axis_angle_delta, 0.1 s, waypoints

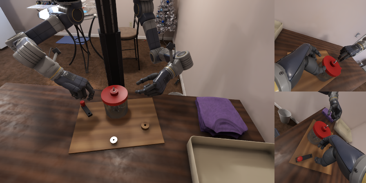R 526 -214 129, 0 0 -100, 29 96 0, 38, tips 15 20 124, 24 73 125, 6 73 125, -10 40 66, -22 39 60. L 582 23 171, -32 -85 -41, -93 36 -1, 25, tips 14 -19 124, 15 -74 125, 6 -44 74, -10 -40 66, -21 -39 60. Base. Camera 1004 -111 556, -70 21 -68, 29 96 0

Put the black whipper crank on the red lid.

right position: 0.0 -0.2 -2.3; rotation: -0.01 0.00 1.00 17.6; gripper: 3.8; thumb: 0.0 0.0 0.0; index: 0.0 0.0 0.0; middle: 0.0 0.0 0.0; ring: 0.0 0.0 0.1; little: 0.0 0.0 -0.1
left rotation: -0.76 0.41 0.50 0.5; gripper: 2.5; thumb: 0.0 0.0 0.0; index: 0.0 0.0 0.0; middle: 0.0 0.0 0.0; ring: 0.0 0.0 0.0; little: 0.0 0.0 0.0
base: 0.0 0.0 0.0
